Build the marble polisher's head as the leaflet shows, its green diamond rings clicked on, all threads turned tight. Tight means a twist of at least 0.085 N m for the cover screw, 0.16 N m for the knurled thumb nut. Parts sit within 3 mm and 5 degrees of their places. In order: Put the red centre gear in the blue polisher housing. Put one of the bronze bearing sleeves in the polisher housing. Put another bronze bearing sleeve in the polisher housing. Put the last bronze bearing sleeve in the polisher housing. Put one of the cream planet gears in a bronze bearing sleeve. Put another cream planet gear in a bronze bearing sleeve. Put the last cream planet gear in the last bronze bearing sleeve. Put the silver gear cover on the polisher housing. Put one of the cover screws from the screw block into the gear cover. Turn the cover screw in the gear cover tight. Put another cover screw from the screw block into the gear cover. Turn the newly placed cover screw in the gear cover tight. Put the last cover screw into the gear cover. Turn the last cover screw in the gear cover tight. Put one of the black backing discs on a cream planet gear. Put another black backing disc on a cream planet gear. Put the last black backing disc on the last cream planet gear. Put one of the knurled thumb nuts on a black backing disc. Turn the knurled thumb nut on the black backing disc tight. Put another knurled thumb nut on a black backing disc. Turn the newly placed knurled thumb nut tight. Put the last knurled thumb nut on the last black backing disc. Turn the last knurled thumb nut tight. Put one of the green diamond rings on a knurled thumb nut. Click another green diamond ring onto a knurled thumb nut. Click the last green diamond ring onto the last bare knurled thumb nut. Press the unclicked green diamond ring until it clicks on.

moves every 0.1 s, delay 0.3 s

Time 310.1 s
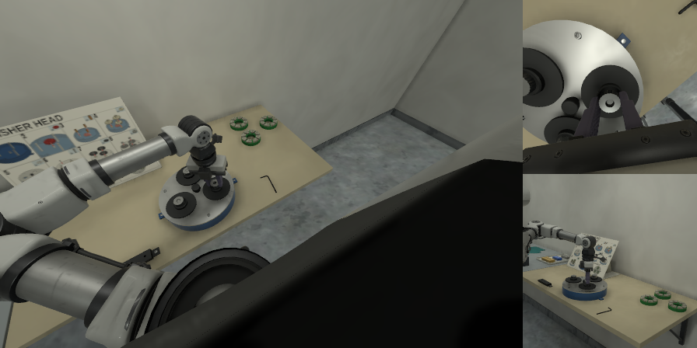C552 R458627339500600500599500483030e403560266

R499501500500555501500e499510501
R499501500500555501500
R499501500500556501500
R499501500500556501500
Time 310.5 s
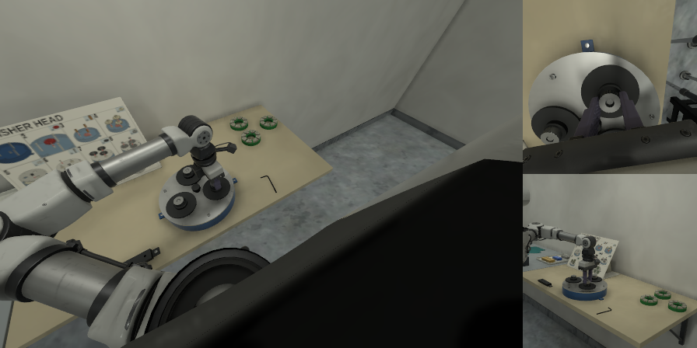C552 R458627339500600500555500417030e403563266

R499501500500556500500
R499501501501556500500
R499501501501555500500
R499501501501555500500e500508500
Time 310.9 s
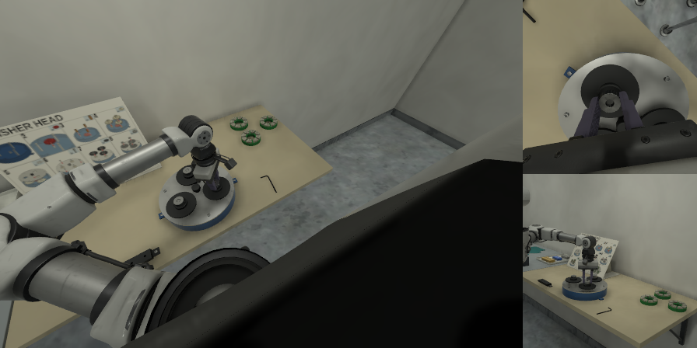C552 R458627339500600500477500403030e402566267

R499501501501555500500
R499501501501556500500
R499501501501556500500
R500501501501555500500
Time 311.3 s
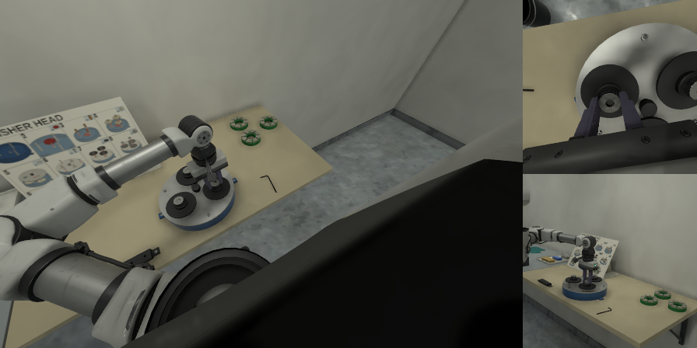C552 R458627339500600500414500450030e402568267

R500501501501551500500
R500501501501533500500
hold
R500501501500502500500
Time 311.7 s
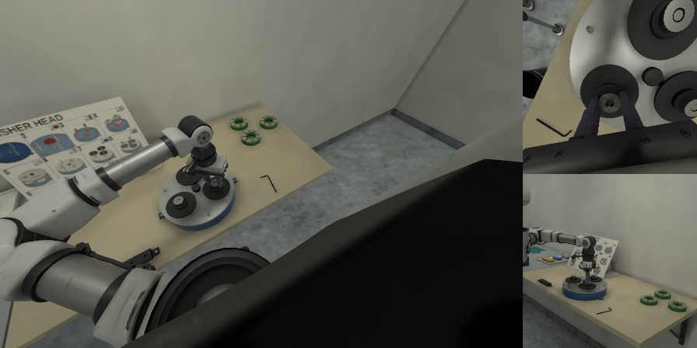C552 R458627339500600500404500528030e402569267

hold
hold
R500501501500499500510
hold
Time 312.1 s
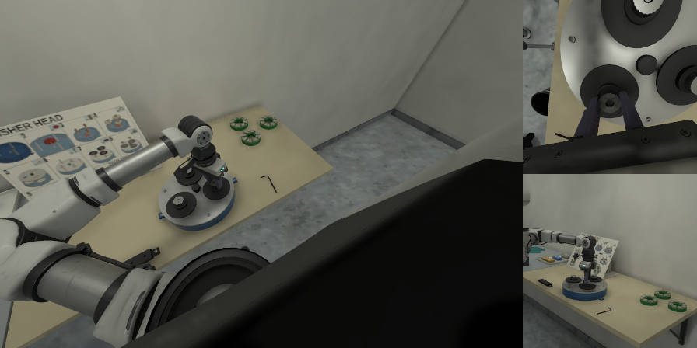C552 R458627339500600500411500547030e402570267

hold
hold
R500500500500496500500
R499498499500477500500e500500499
R499497499500457500500
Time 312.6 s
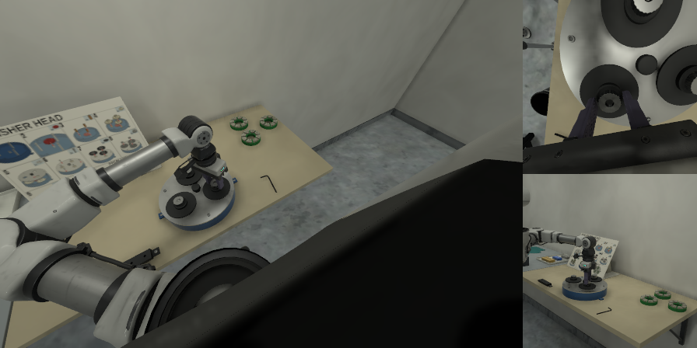C552 R458627339500600500411500546040e402570267

R500498500500446500500
R500499500500444500500
R500500500500444500500
R500500500500444500500e499498499
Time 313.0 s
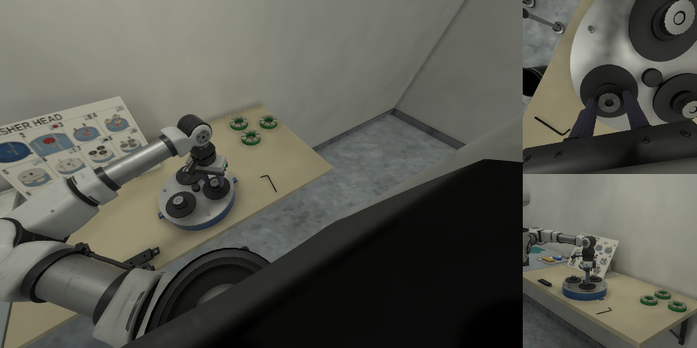C552 R458626339500600500400500506040e402569266

R500500500500444500500
R500501500500444500500
R500501500500444500500
R500500500500444499500
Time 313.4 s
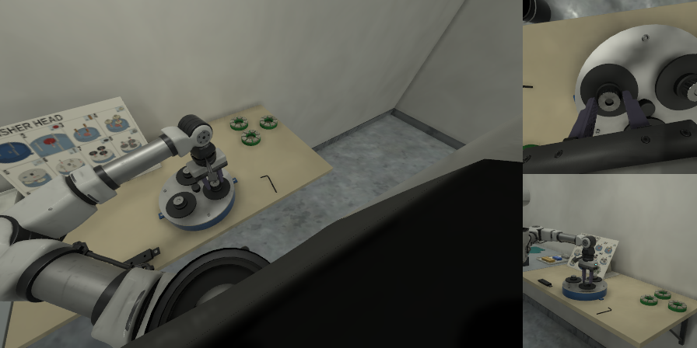C552 R458627339499600500428500430040e402568266

R500500499500444499500
R500500499500444500500
R500500500500444500500
R500500501500444500500
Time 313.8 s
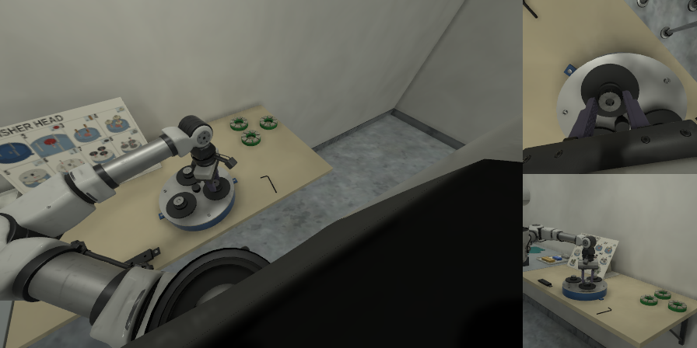C552 R458627339500600500502500400040e402566267

R500500500500444500500
R500500500500444500500
R500500500500444500500
R500500500500444500500
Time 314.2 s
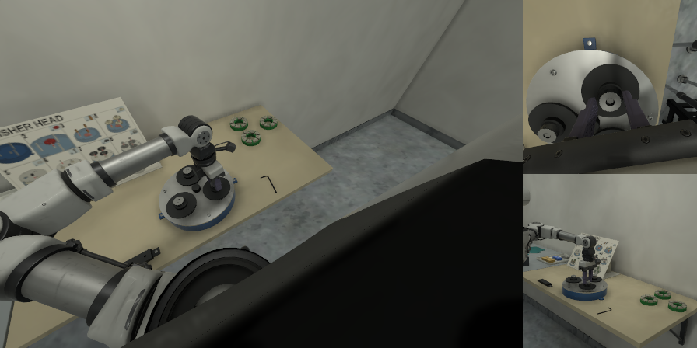C552 R458627339500600500575500434040e403563266

R500500500500444500500e501494499
R500500500500444500500
R500500500500444500500
R500499500500444500500
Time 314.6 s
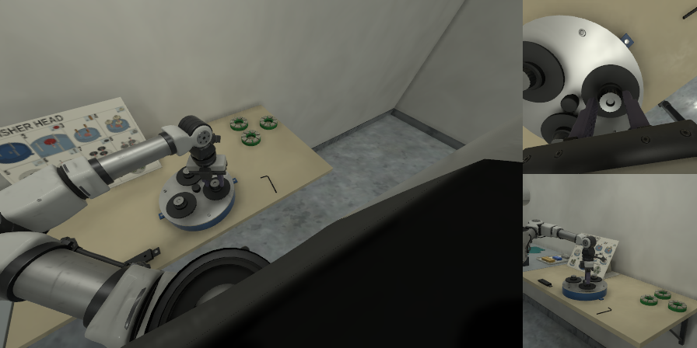C552 R458627339500600500599500510040e403559266

R500500500500444500500
R500500500500448500460
R500500500500467500500
R501500500500487500500
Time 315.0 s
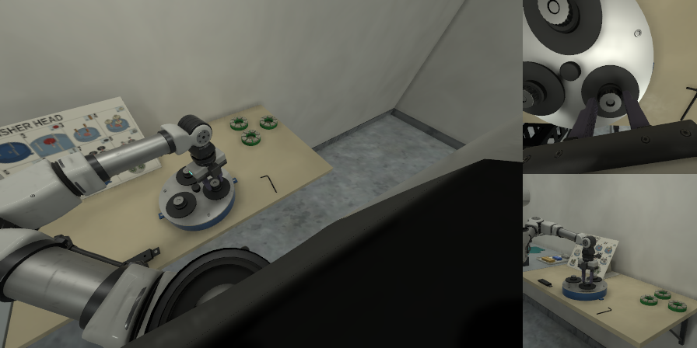C552 R458627339500600500560500580040e404555266

hold
R500500499
hold
R500500499500504500500
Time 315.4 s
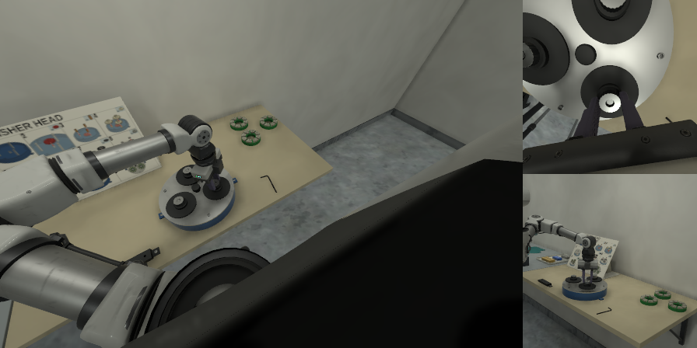C552 R458627339500600500524500597031e405552266

R500500499500524500500e497510499
R500500499500545500500
R500500499500555500500
R500500499500557500500
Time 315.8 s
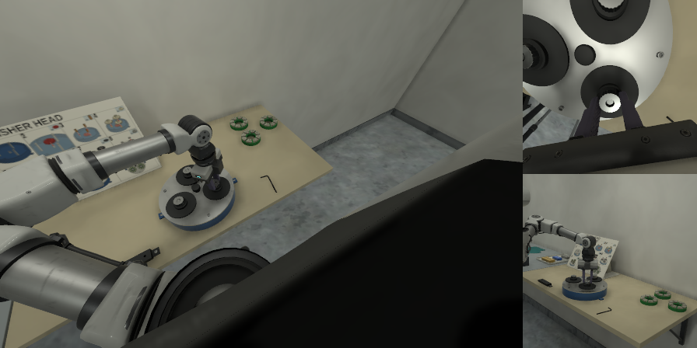C552 R458627339500600500529500596030e405552266

R500500499500557500500
R500500499500557500500
R500500499500557500500
R499500499500558500500
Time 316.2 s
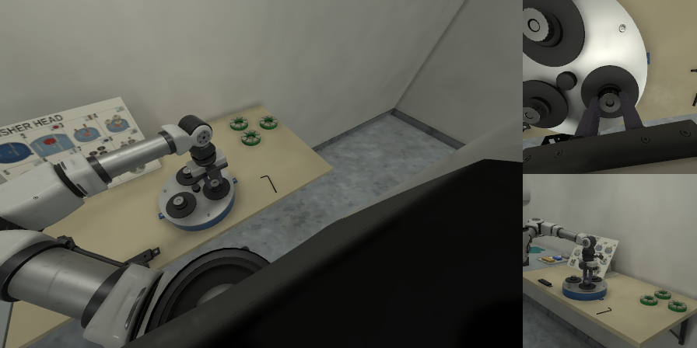C552 R458627339500600500588500547030e404556266

R499500499500558500500e498512499
R499500499500557500500
R499500499500557500500
R499500499500557500500
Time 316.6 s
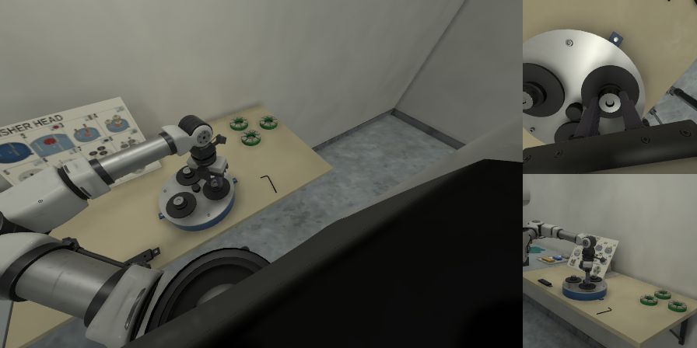C552 R458627339500600500594500466030e403560266

R499500499500557501500
R499500499500557501500
R499500500500557501500
R498500500500557501500e499508500
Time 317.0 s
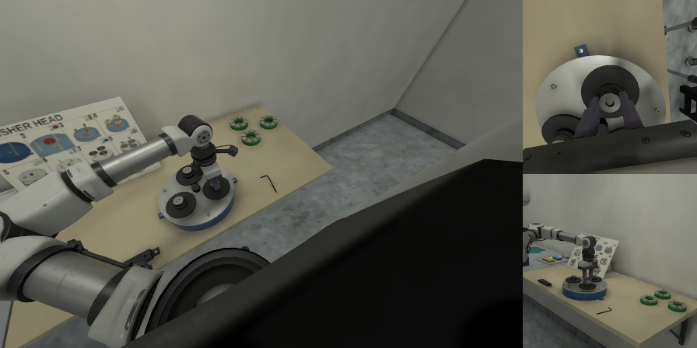C552 R458627339500600500539500408030e403563266

R498500500500557500500
R499500500500557500500
R499500500501557501500
R499500500501557501500
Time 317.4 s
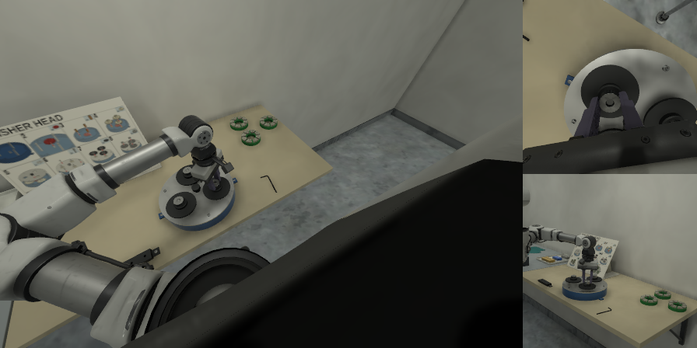C552 R458627338500600500458500409030e402566267

R499500500501557500500
R499500501500557500500e499507499
R499500501500556500500
R499500501500552500500
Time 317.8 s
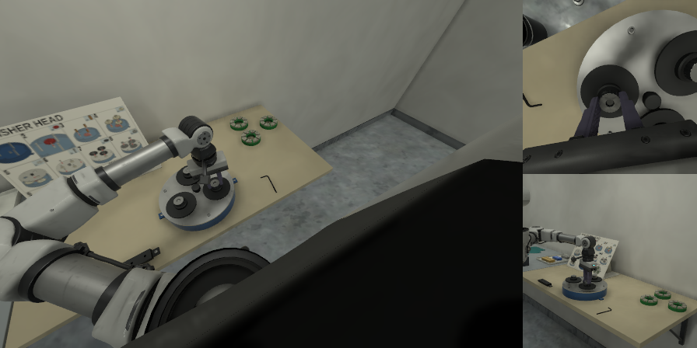C552 R458627338500600500405500470030e402568266

R499500500501533500500
R499500500501513500500
hold
hold
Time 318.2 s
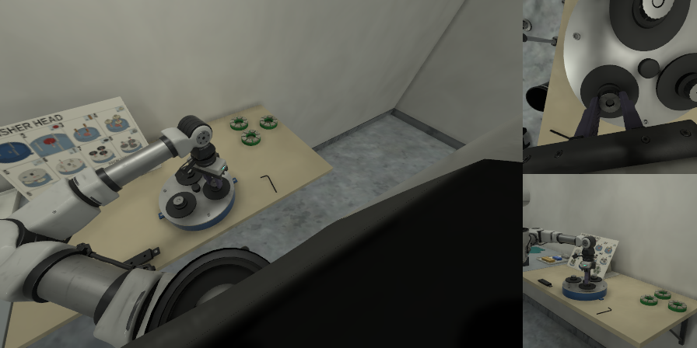C552 R458627338500600500411500545030e402570266

R500499500500499500510
hold
hold
hold
R500500500
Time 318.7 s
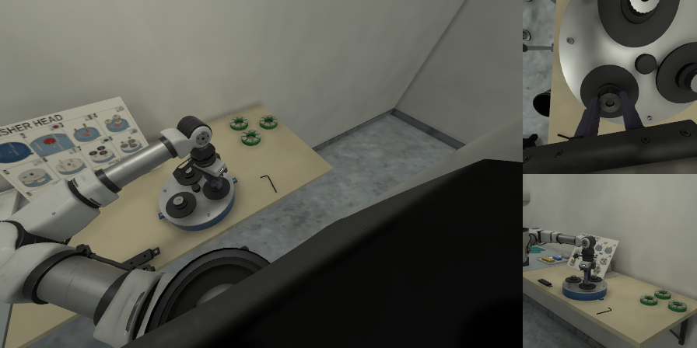C552 R458627338501600501413500549030e402571266

hold
R500500500500497500500
R500500500500479500500
R500500500499460500500
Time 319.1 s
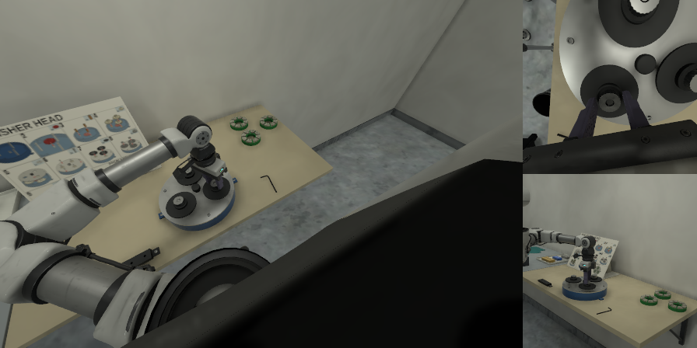C552 R458627338500600501413500549040e402570266

R500500500499450500500e500497501
R500500500500448500500
R500500500500448500500
R500500500500448500500
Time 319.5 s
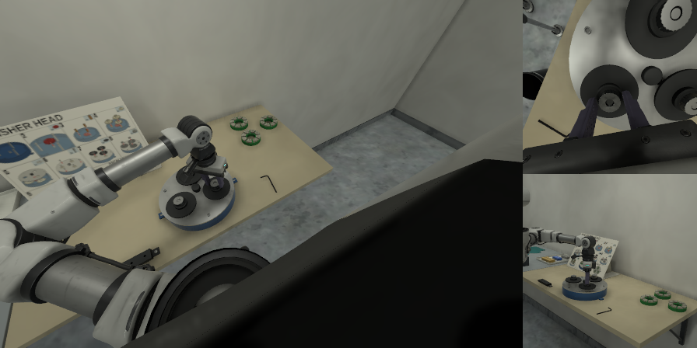C552 R458627338500600500401500512040e402570266

R500500500500448500500
R500500500500448500500
R500500500500448499500e500497499
R500500500500448499500
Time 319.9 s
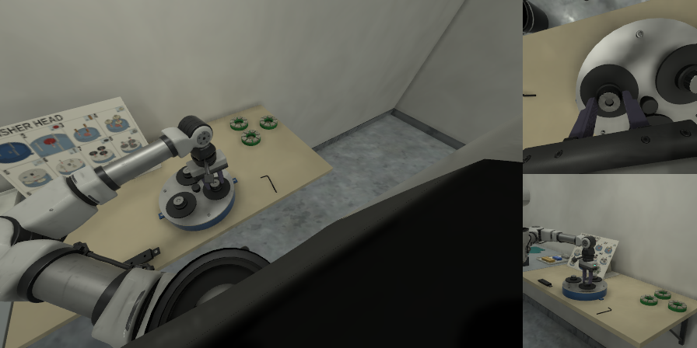C552 R458627338499600500420500440040e402568266

R500500500500448500500
R500500500500448500500
R500500500500448500500
R500500500500448500500e500498500
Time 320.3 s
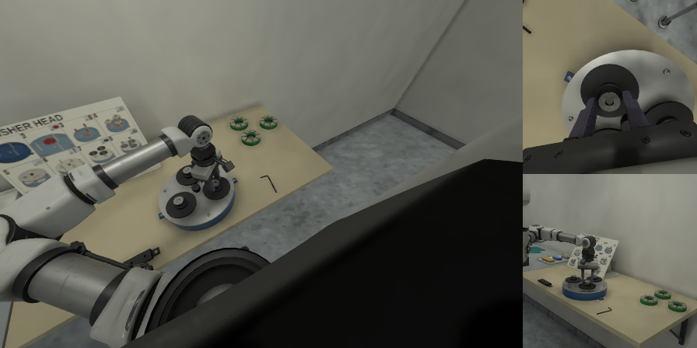C552 R458627339500600500484500401040e402566266

R500500500500448500500
R500500500500448499500
R500500500500448500500
R500500500500448500500
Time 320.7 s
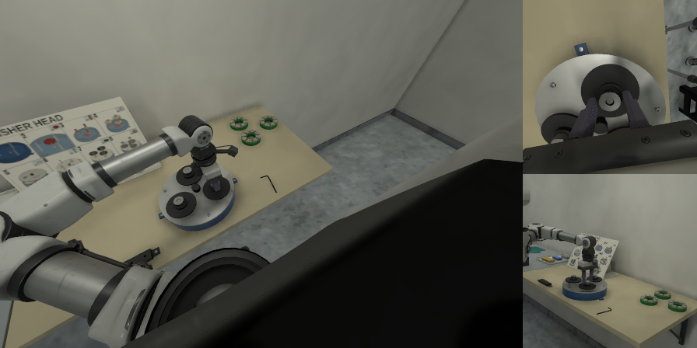C552 R458627338499600500557500418040e403564267

R500500500500448500500
R500500500500448500500
R500500500500448500500
R500500500500448500500
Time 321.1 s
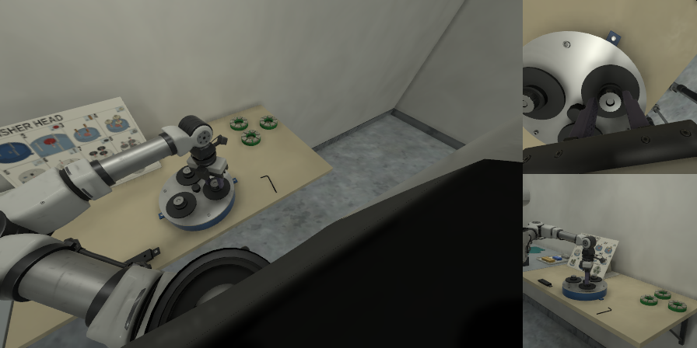C552 R458627339500600500598500481040e403561266

R500500500500448500500
R500500500500448499500
R500500500500448500500
R500500500500451500500e501494499
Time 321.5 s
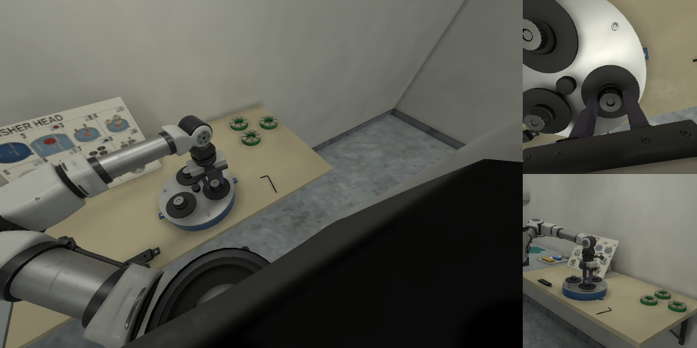C552 R458627339500600500584500554040e404557266

R501500500500469500500
hold
R500500500500498500500
R500500500500500500460
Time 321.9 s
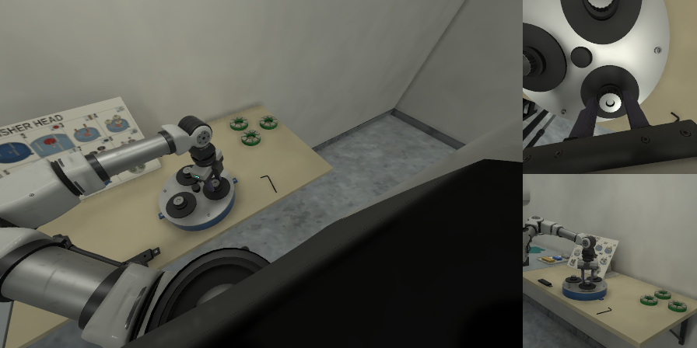C552 R458627339500600500528500596040e404554266

hold
hold
hold
hold
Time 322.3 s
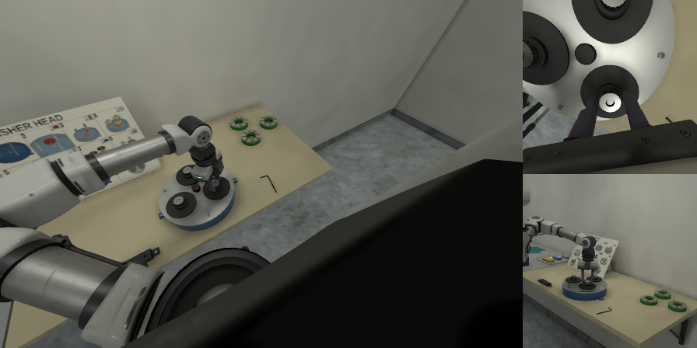C552 R458627339500600500524500597040e404554266

hold
R500500499500504500500
R500500499500523500500
R500500499500544500500
